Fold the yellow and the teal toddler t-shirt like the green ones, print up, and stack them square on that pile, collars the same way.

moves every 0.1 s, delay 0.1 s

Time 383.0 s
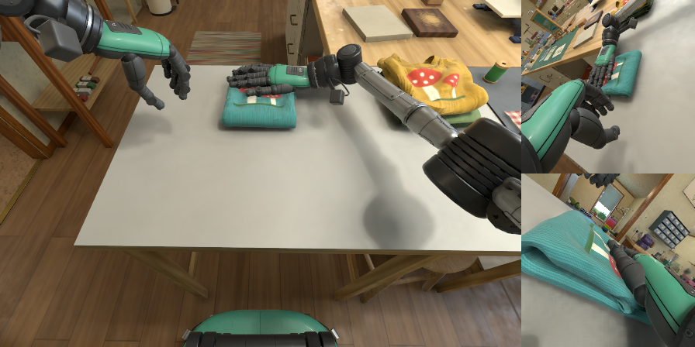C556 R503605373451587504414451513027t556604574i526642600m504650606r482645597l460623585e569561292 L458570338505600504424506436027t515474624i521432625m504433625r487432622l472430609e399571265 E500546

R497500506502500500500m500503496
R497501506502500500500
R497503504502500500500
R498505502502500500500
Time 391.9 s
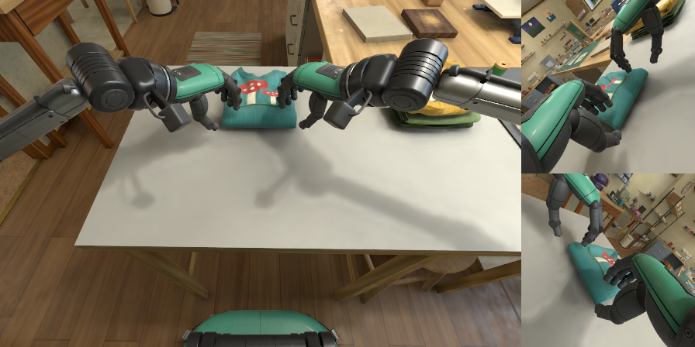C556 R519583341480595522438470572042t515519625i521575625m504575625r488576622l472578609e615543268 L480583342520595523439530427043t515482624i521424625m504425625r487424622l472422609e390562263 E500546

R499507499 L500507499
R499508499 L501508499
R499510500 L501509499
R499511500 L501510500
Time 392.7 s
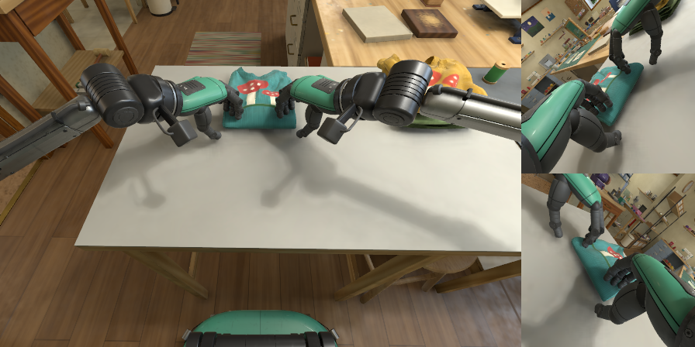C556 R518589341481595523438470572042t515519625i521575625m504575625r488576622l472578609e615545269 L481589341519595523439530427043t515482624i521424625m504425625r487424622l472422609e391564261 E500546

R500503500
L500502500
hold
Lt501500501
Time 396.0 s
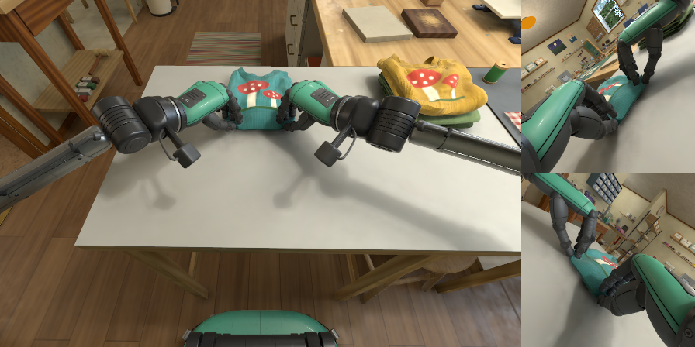C556 R515591345468587538444450566003t516532625i522551626m504550627r487548622l472549610e615553265 L484591345532587538444549433000t516463625i522447626m503449627r487453622l472451610e391569257 E500546

Rt503537484i498484492m501489493 Lt500490499
Rt506547474i497478488m501486491 Lt501479493i498508497m501508496
Rt505545475 Lt504461482i497516492m502513493
Lt507450472i496523488m502516491
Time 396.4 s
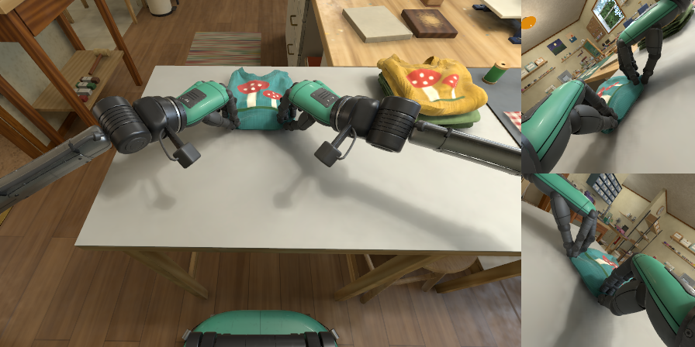C556 R515591345468587538444450566001t516536625i520552626m506551627r487547622l472548610e615553265 L484591345532587538444550433000t515461626i521453625m503449627r487453622l472451610e391569257 E500546

hold
Rt505543475m500484491 Lt507454473i496523487
Lm502518490
hold
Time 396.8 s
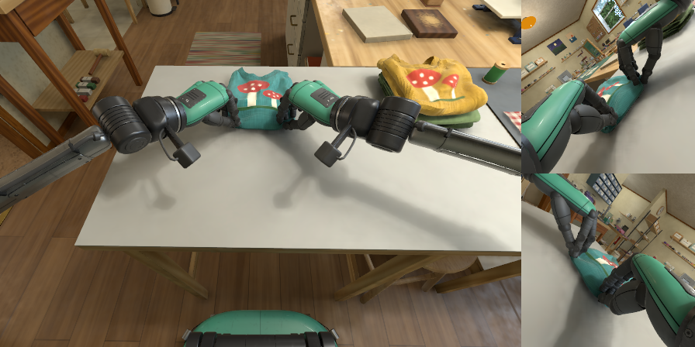C556 R515591345468587538444450566000t516536625i521552626m505551627r487547622l472548610e615553265 L484591345532587538444550433000t515456625i522452625m504448628r487453622l472451610e391569257 E500546

hold
Lm503517490
R500500501 L500500501t508457474
R500498501 L500498501
R500496500 L500496500
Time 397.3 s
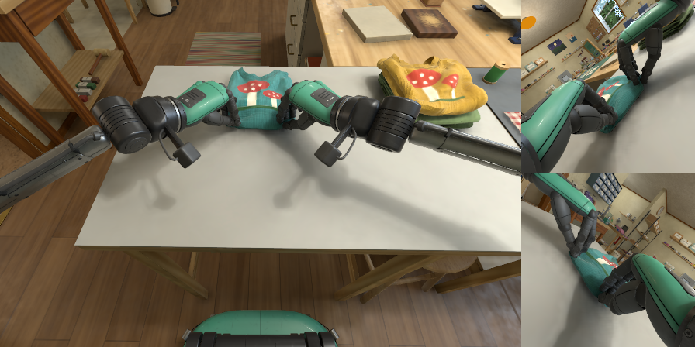C556 R515591345468587538444450566000t516537625i521552626m504551627r487547622l472548610e615553265 L484590345532587538444549433000t514454625i522452625m503448628r487453622l472451610e391569257 E500546

R500493500 L500493500
R500491500 L500491500
R500489500 L500489500
R500490499 L500489500
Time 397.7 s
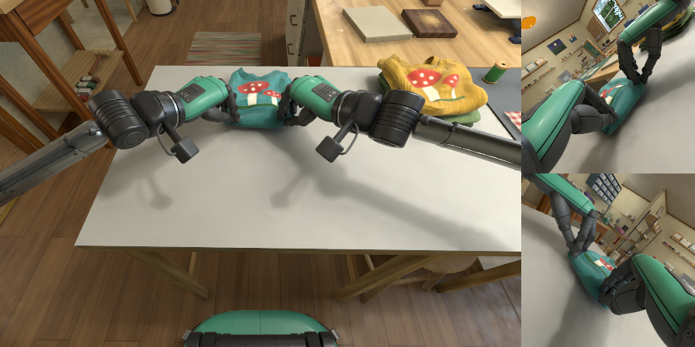C556 R515588345468587538444450566000t516537625i521552626m504551627r487547622l472548610e615552265 L484588345532587538444549433000t514454625i522452625m503448628r487453622l472451610e391568257 E500546

R500491499 L500491500
R499493500 L500494500
hold
hold
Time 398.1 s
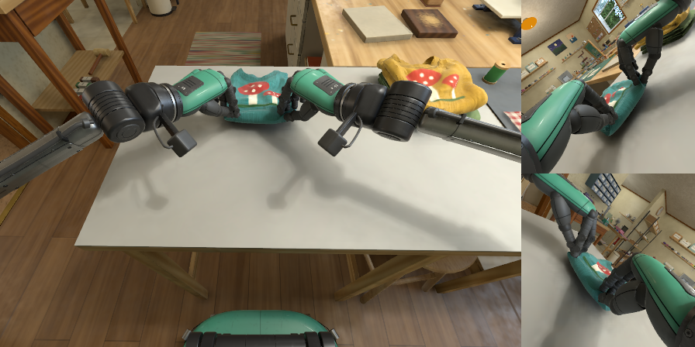C556 R515585345467587538444450566000t516537625i521552626m504551627r487547622l472548610e615551265 L484584345532587538445549433000t514454625i522452625m503448628r487453622l472451610e391567258 E500546

hold
L500499499
R500499500
R500497500 L500497500
R500494501 L500495501
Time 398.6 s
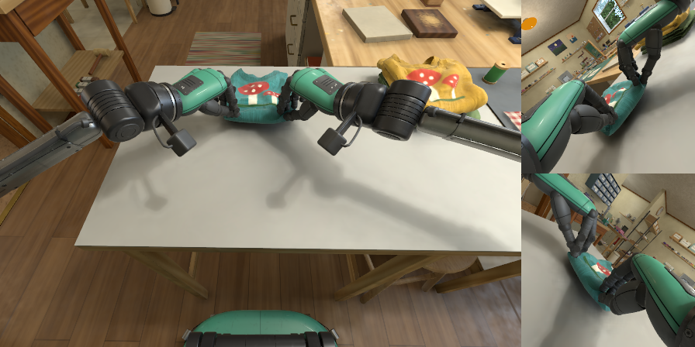C556 R515585345467587538444450566000t516537625i521552626m504551627r487547622l472548610e615550266 L484584345532587538445549433000t514454625i522452625m503448628r487453622l472451610e390567258 E500546

R501492501 L500492502
R500491501 L500491502
R500490501 L500490502
R500490502 L500490501
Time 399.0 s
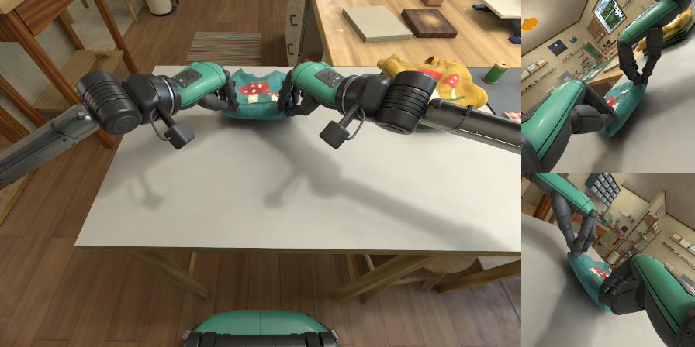C556 R515582346468587538444450566000t516537625i521552626m504551627r487547622l472548610e615549266 L484581346532587538445550433000t514454625i522452625m503448628r487453622l472451610e391566259 E500546

R500490502e501492503 L500490501
R500492502 L500492501e498495504
R500494501 L500494501
R500495501 L500495501
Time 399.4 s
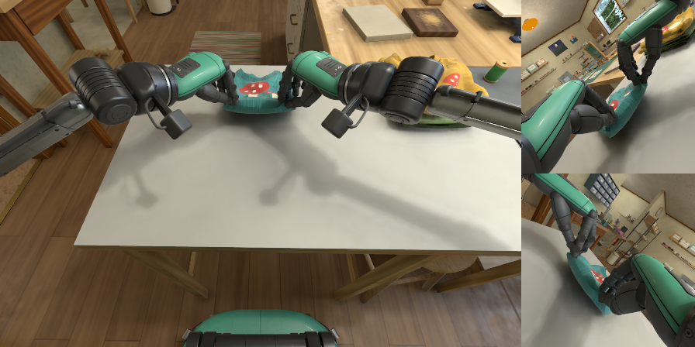C556 R515578346467587538444450566000t516537625i521552626m504551627r487547622l472548610e616546267 L484577346532587538445550433000t513454625i522452625m503448628r487453622l472451610e390564260 E500546

hold
hold
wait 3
R501501498501500500500l500501500
R502502497t503532484i499485492m501493494r499507501l498506501
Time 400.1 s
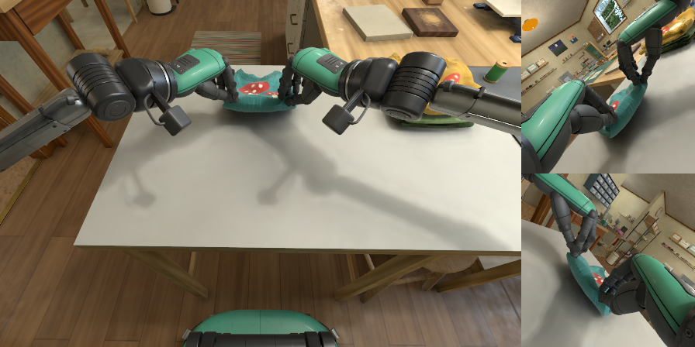C556 R515577346467587538444450566000t516537625i521552626m504551627r487547622l472548610e616546267 L484576346532587538445550433000t513454625i522452625m503448628r487453622l472451610e390564261 E500546

R503502496502500501500t500505496i500506499m500511498r499517501l498517502
R503502497502500502500t499482500i500521500m500522499r499525500l500529500
R502502496502500502500t498476501i499525500m500526500r500526500
R502502496t499474501i499523499m500520499r501515499l502513499
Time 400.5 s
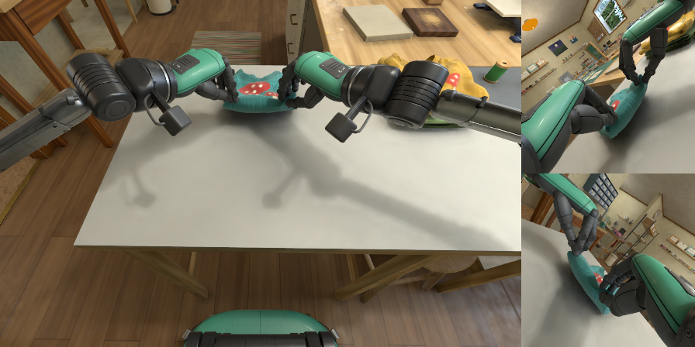C556 R516578345466585540444448565007t516538623i522559625m504561625r486562623l470564611e617547265 L484576346532587538445550433000t513454625i522452625m503448628r487453622l472451610e390564261 E500546

R502503497501500501500t500488500i499510499m500509499r501509499l502507499
R503503497502500502500t500497500i499502500r501503499
R503502497502500502500m500499500
R502502497502500502500
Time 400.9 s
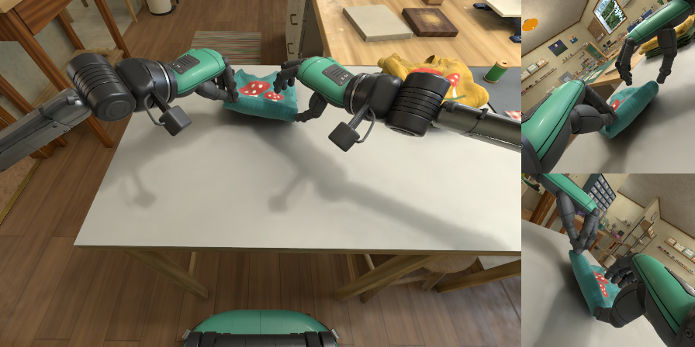C556 R516579344465584542445445564051t515514624i521580625m504580625r487578622l472580610e618548263 L484576346532587538445550433000t513454625i522452625m503448628r487453622l472451610e390564261 E500546

R501503497t500501500
R502503496501500501500
R503503497502500501500
R503503497502500502500
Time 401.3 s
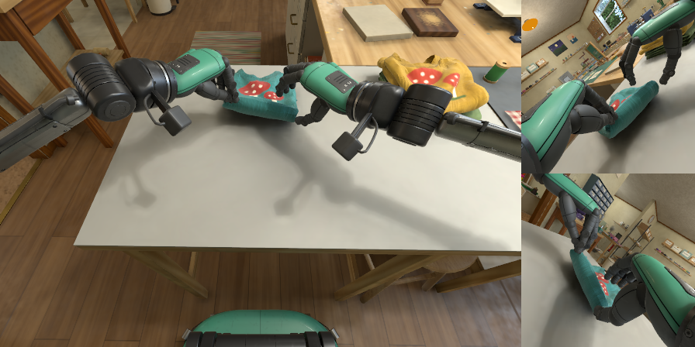C556 R517580343463582543447443563049t515515625i521579626m504579625r488579622l473581610e619550260 L484576346532587538445550433000t513454625i522452625m503448628r487453622l472451610e390564261 E500546

R502503497
R502502497502500501500
R502503497502500501500
R502503497502500502500
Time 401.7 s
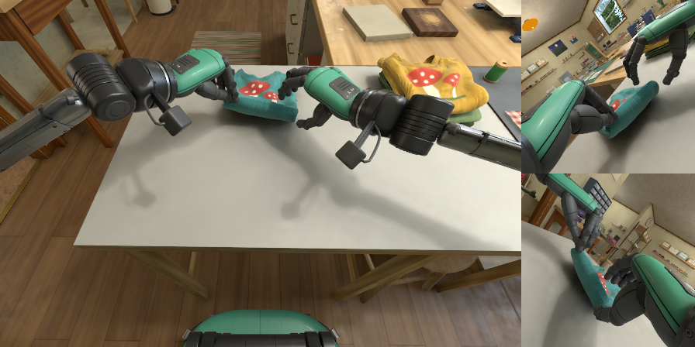C556 R518581342461580545448440561049t515515624i521579626m504579625r488579622l473581610e619551258 L484576346532587538445550433000t513454625i522452625m503448628r487453622l472451610e390564261 E500546

hold
hold
R500500500
hold
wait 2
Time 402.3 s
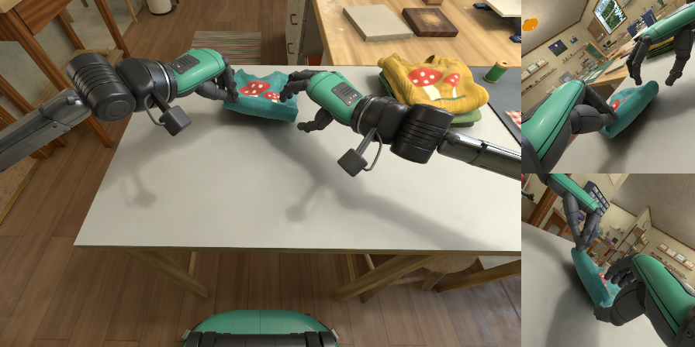C556 R519582341460579547449439560049t515515624i521579626m504579625r488579622l473581610e620553256 L484576346532587538445550433000t513454625i522452625m503448628r487453622l472451610e390564261 E500546

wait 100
R500500499t500498500i500502500m500502500r500502500l500502500 L500499500
R500502499501501501500 L499497500
R500503499502501502500 L500495501
R500504499503501502500 L500494501
R501504499504501503500 L500493501
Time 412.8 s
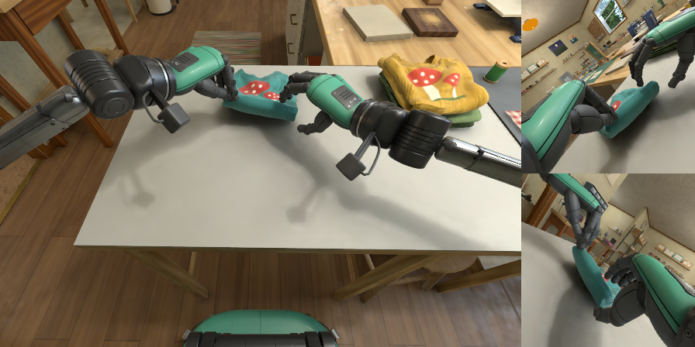C556 R519583341459577548450437559052t515513624i521580626m504580625r488581622l473583610e620554255 L484575347532587538445550433000t513454625i522452625m503448628r487453622l472451610e390563261 E500546

R501505499504502503500 L500492501
R501506499504502503500 L500492501
R501505499503501503500 L500493501
R501504499502501502500 L500495501
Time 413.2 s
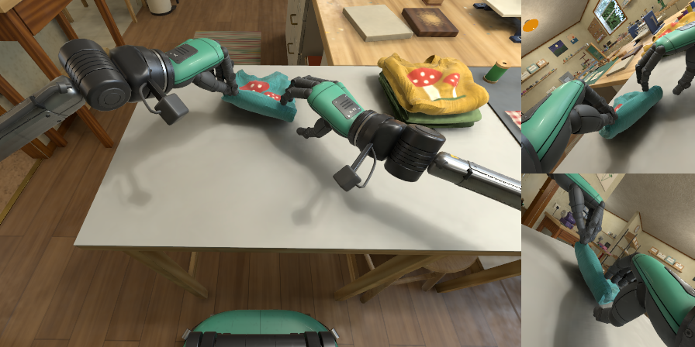C556 R519585341457573553454432557052t515513624i521580626m504580625r488581622l473583610e619560252 L484572347532587538445550433000t513454625i522452625m503448628r487453622l472451610e390562262 E500546

R501503500502501501500 L500496501
L500497500
hold
hold
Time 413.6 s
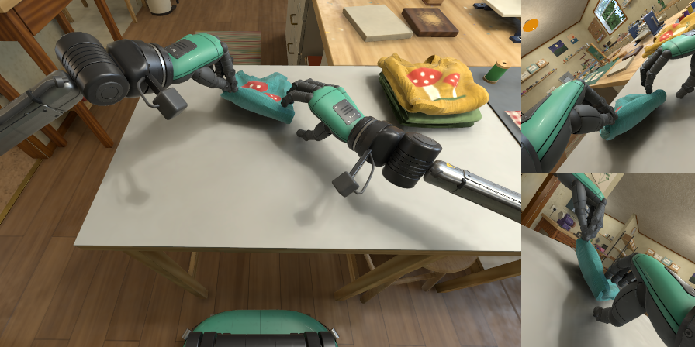C556 R519586341457571555456430556052t515513624i521580626m504580625r488581622l473583610e618564250 L484571347532587538445550433000t513454625i522452625m503448628r487453622l472451610e391562263 E500546

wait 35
R498499499500501501500t500494500i500506500m500506500r500506500l500506500
R496498499500502501500t500488500i500511500m500512500r500512500l500508499
R493497499500503500500t500487500i500513500m500513500r500513500l500509498
R491497499500504500500l500507497e495505506
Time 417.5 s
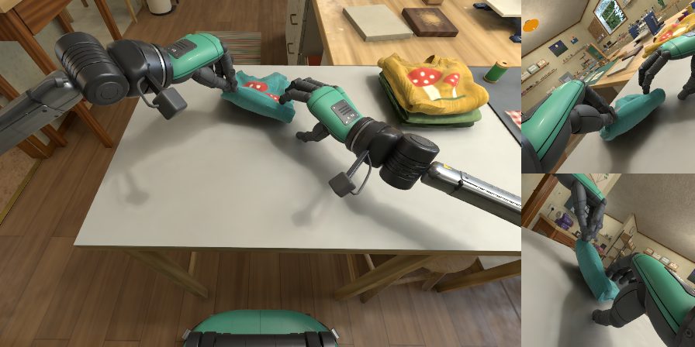C556 R518586341457571556457430557067t515506625i521588626m504588625r488589622l472590609e617565250 L484571347532587538445550433000t513454625i522452625m503448628r487453622l472451610e390562263 E500546

R490498500500506500500t501493499
R489498501500506500500t501494499
R489498502500506500500
R489497502500505500500t502496500
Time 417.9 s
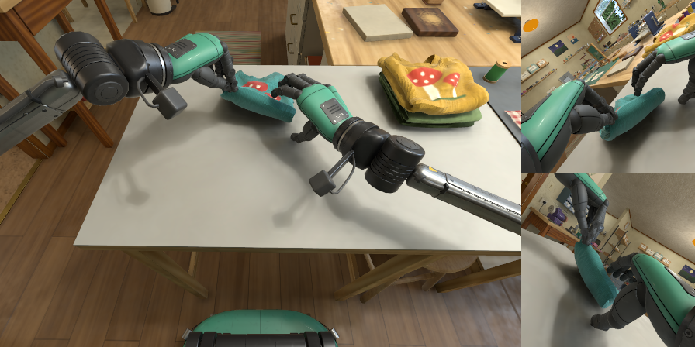C556 R514584341462571559461430560080t514500624i521594626m504594625r488595622l473592608e614568252 L484571347532587538445550433000t513454625i522452625m503448628r487453622l472451610e390562263 E500546

R489498503500505500500
R489497505501504500500
R490498506501504500500t500502500
R491498506500504500500
